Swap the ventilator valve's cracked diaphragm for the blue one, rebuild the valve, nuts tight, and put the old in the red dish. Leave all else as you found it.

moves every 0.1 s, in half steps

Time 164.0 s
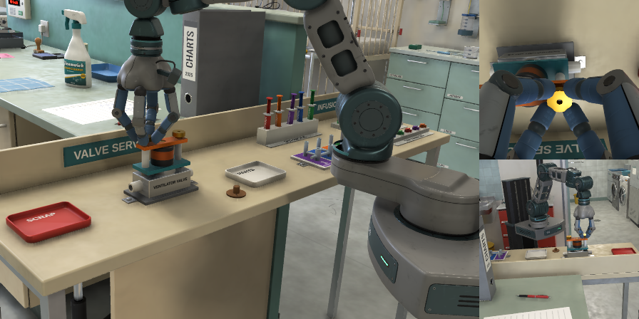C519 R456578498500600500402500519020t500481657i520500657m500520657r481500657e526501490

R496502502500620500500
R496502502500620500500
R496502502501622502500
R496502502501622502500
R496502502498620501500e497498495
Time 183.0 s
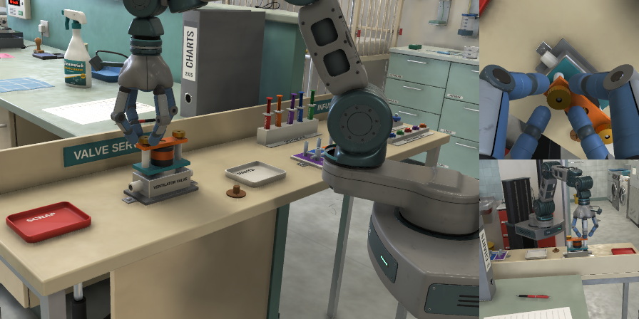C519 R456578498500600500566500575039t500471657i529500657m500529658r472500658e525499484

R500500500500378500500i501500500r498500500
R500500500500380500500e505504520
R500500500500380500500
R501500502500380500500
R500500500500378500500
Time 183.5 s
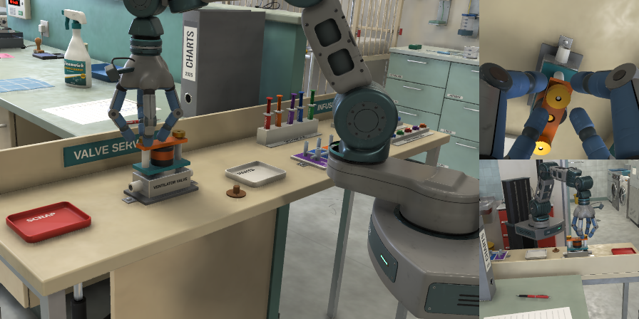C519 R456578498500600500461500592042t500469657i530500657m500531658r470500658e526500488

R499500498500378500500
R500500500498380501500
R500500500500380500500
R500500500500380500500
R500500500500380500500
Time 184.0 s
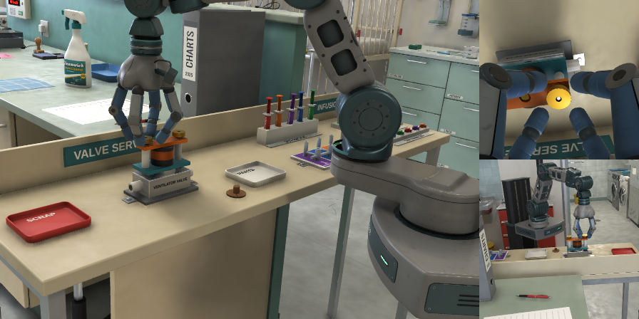C519 R456578498500600500400500504042t500469657i530500657m500531658r470500658e527501490

R500500500500380500500
R500498500500380500500e501510513
R500500500502378499500
R501500502500378500500
R499500498500380500500
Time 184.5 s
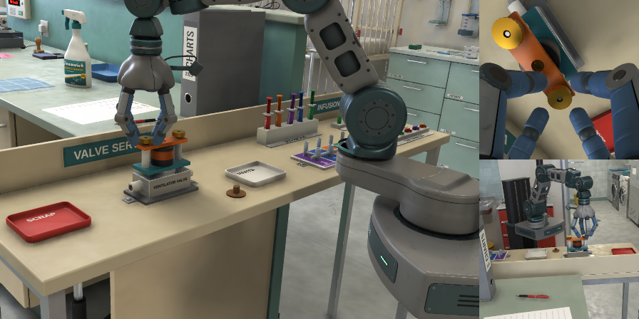C519 R456578498500600500453500412042t500469657i530500657m500531658r470500658e527503493

R500500500500380500500
R502502499500388500500
R500502500500430500500
R500500500500474500500
hold
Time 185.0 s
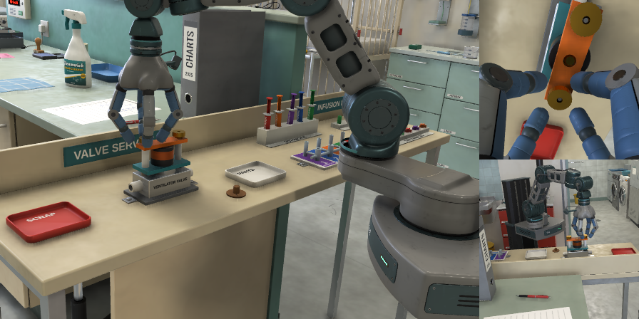C519 R456578498500600500527500404042t500469657i530500657m500531658r470500658e527504494

hold
R500502500t500506500i495500500m500493500r506500500
Rt500512500i489500500m500487500r512500500
R502502499i489500500
Rt500508496i487500495m500486494r514500494
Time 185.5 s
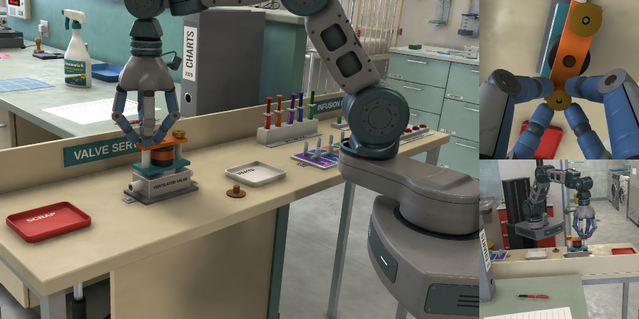C519 R456579498500600500527500404024t500479658i522500657m500522658r478500658e527504494

R500500500t500519489i471500483m500470481r530500482
R500500500500508500500t500529480i458500467m500456465r544500466
R500498500500550500500t500530480i457500465m500456464r544500464
R500498500500594500500t500530479i456500463m500455462r545500462
R500500500500616500500m500455461e501496497
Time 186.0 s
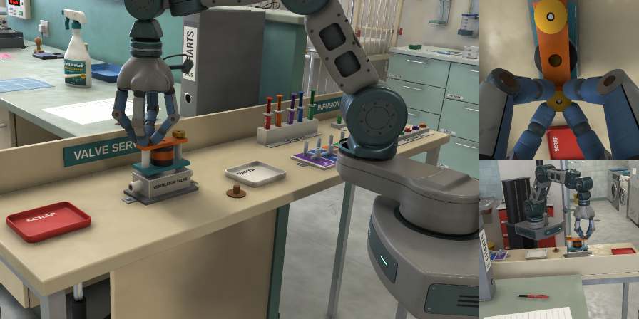C519 R456579498500600499481500402019t500481655i519500656m500519656r481500656e527503493

R500500500502620499500t500530480i456500463
R500500500502620499500r545500462
R500500500500622500500
R500498500500622500500
R500500500500620500500e497498495
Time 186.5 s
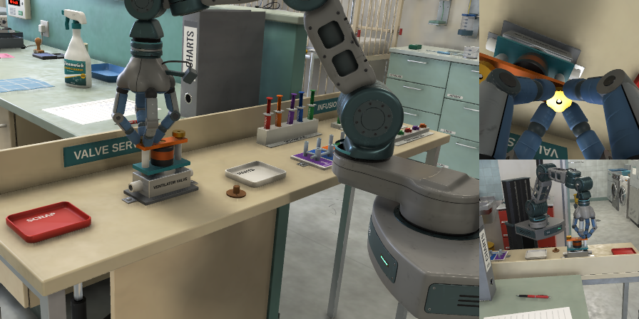C519 R456579498500600500403500475019t500481655i519500656m500519656r481500656e527502491

R500500500500620500500
R500498500500622500500
R500500500499622498500
R500500500499620498500
R500500500500620500500
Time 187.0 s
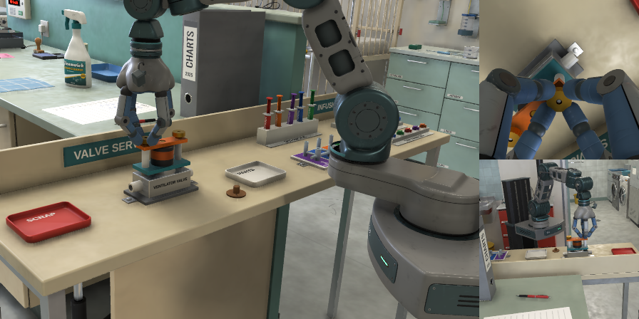C519 R456579498500600500435500576019t500481655i519500656m500519656r481500656e526501489

R500500500500622500500e499496494
R500500500500622500500
R500500500500620500500
R500500500500620500500
R500500500500622500500
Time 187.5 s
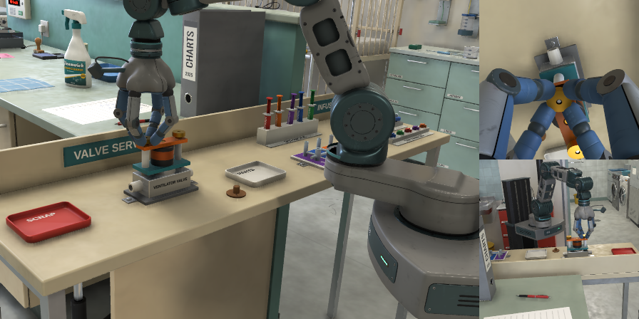C519 R456579498500600500540500592019t500481655i519500656m500519656r481500656e525500486

R500500500500622500500
R500500500500622500500
R500500500500622500500e500498491
R500500500500614500500
R500500500500574500500
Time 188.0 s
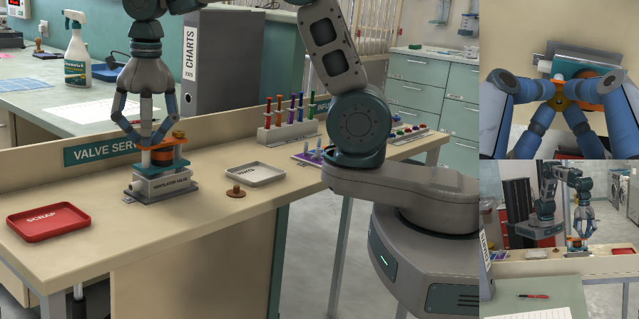C519 R456579498500600500599500512019t500481655i519500656m500519656r481500656e524499482

hold
hold
R500500500501504502500
hold
Rt500529481i456500462r545500461
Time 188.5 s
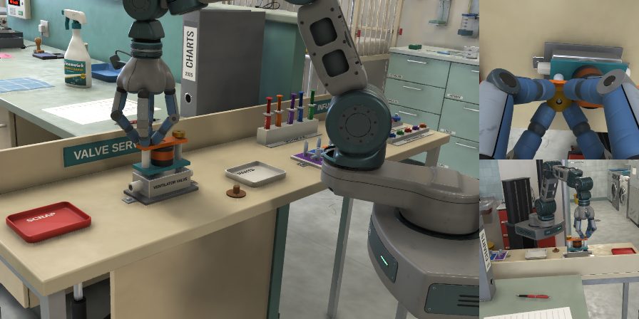C519 R456579498500600500600500507019t500481655i519500656m500519656r481500656e525499482

Rt500523487i464500474m500463473r537500473
Rt500508496i486500493m500486493r514500493
Rt500499500i501500500m500501500r499500500
R500500500t500497500i503500500m500503500r497500500
Rt500495500i505500500m500505500r495500500
Rt500491501i509500500m500509500r491500500
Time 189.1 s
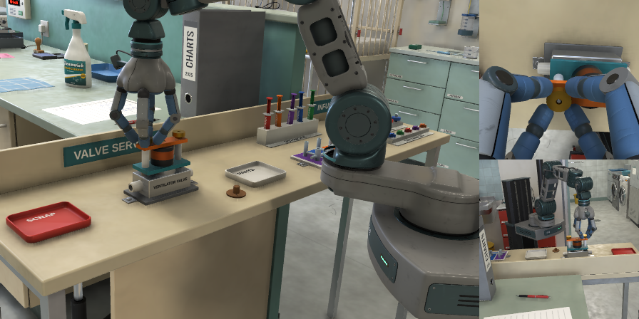C519 R456579498500600500600500505028t500476656i523500656m500523657r477500657e525499482

Rt500491501m500509500r491500500
Rt500495502i506500501m500506501r494500501
R500496500t500499501
R500482500
R504464500500496500500t500505500i496500500m500495500r505500500
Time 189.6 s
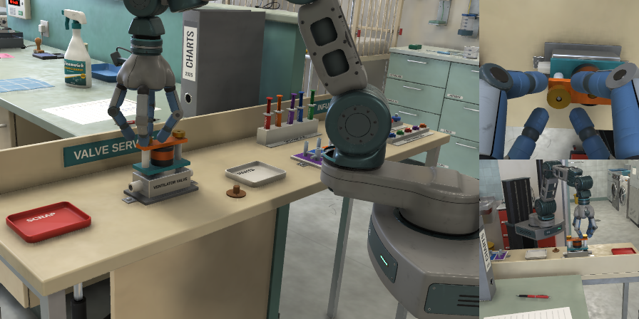C519 R456577498500600500600500505041t500470657i530500657m500531658r469500658e525499482

R524448504500478500500i496500500
R550442512500454500500t500505500i496500500m500495500r505500500
R584456518499424498500t500504500i496500500m500495500r505500500
R609480524499402498500t500503500i496500500
R618510526500392500500t500502499i497500499m500496498r504500498e611480525
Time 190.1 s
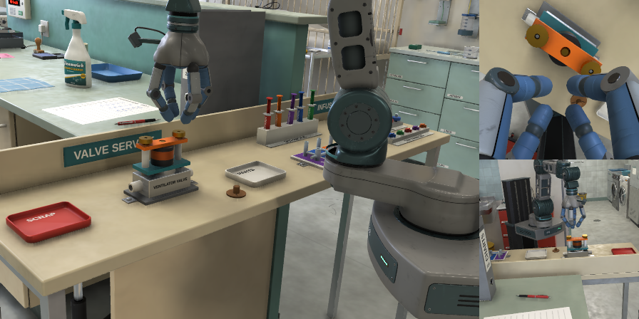C519 R475567502499600500578500563027t500477657i524500657m500523658r477500657e542493483

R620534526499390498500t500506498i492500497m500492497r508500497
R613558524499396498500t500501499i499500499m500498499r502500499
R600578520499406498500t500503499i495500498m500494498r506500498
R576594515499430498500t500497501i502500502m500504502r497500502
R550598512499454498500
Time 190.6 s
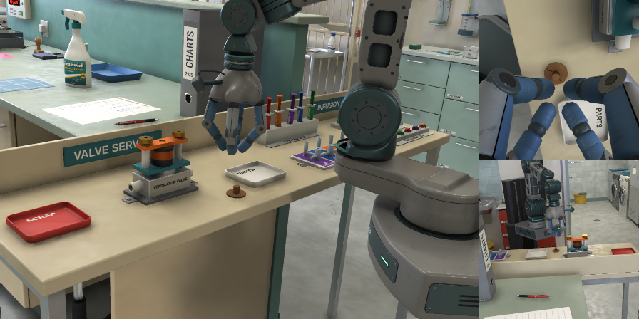C519 R501586507500600500508500600021t500479656i520500656m500519656r481500656e564491489

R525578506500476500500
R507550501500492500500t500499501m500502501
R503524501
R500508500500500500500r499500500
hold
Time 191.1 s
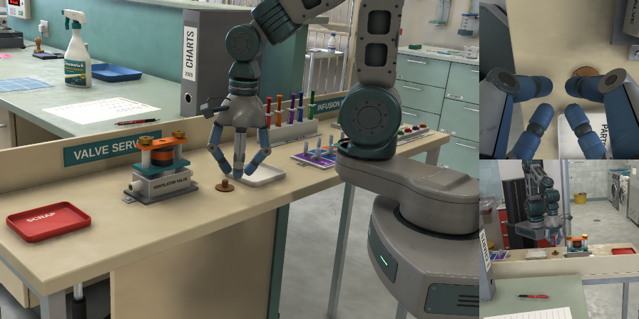C519 R503596507500600500500500600026t500477658i522500657m500522657r478500657e561491491

hold
R498500501
R493502508
R485504516
R474508525
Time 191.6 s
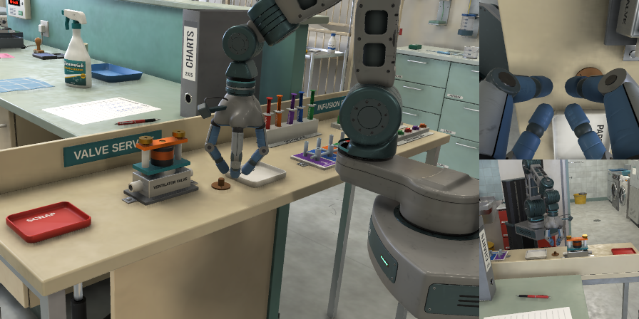C519 R501597510500600500500500600026t500477658i522500657m500522658r478500657e559491491

R469510532
R471508529
R481506520
R491502509
hold
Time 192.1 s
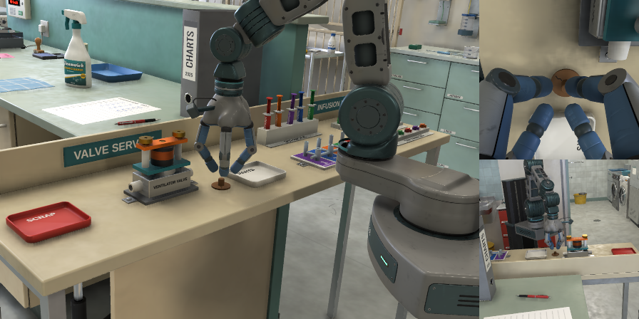C519 R496598515500600500501500600026t500477658i522500657m500522658r478500657e552493495

R500500500
hold
hold
R497506504
R493516510
R493528510
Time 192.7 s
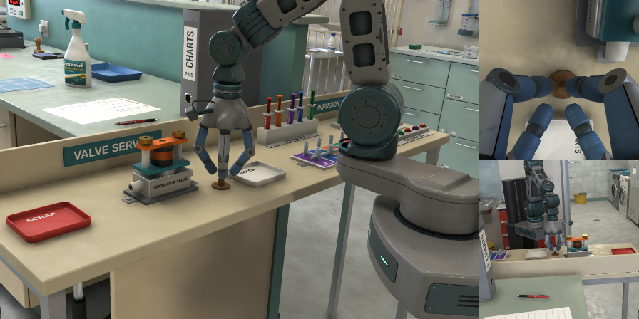C519 R495601516500600500500500600026t500477658i522500657m500522658r478500657e550493496

R494534507
R499528503
R501518502t500505500i495500500m500495500r505500500
R500508500
R500504500t500505500i495500500m500495500r505500500
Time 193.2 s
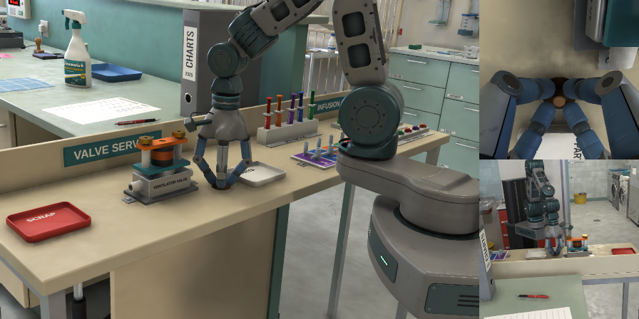C519 R494606517500600500500500600018t500481658i519500657m500519658r481500657e546494497

Rt500505500i495500500m500495500r505500500
Rt500505500i495500500m500495500r505500500
Rt500503498i496500498m500496498r504500498
Rt500505497i492500496m500492496r508500496
R500498500t500508495i488500493m500487493r512500493
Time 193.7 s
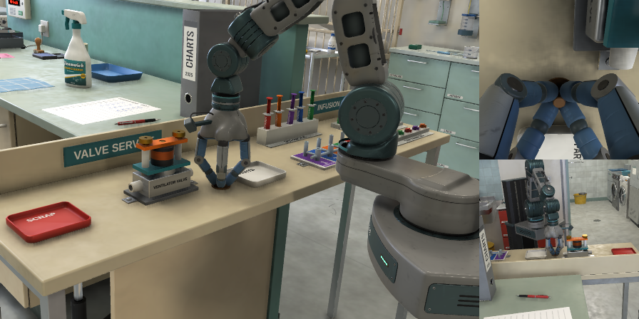C519 R494606517500600500500500600010t500485657i515500657m500515657r485500657e546494497

R500484500t500507497i489500494m500488494r511500494
R500464500m500489494
R496434497e538490491
R489406492
R472394478
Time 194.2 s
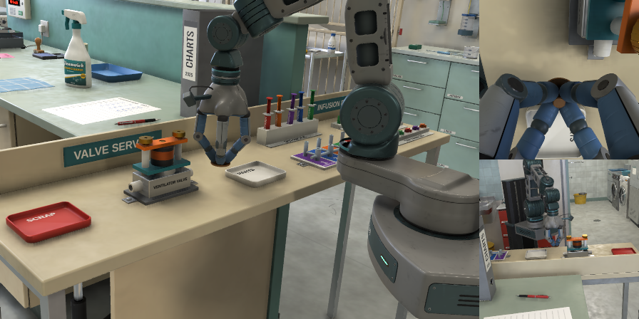C519 R493590516499600500501500600009t500486657i514500657m500514657r486500656e553492495

R453398460
R431414442
R418432432
R407452424
R403468420
